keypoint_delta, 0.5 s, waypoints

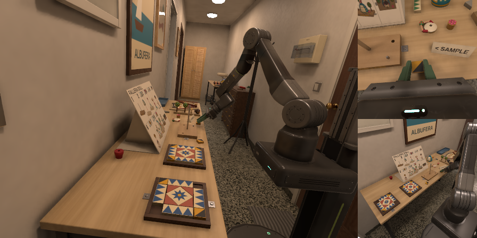R 166 354 1158, -72 69 7, 10 0 100, 29. Camera 389, 3 29 96, 100 -9 0

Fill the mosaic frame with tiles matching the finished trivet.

R492425435506503542503502485
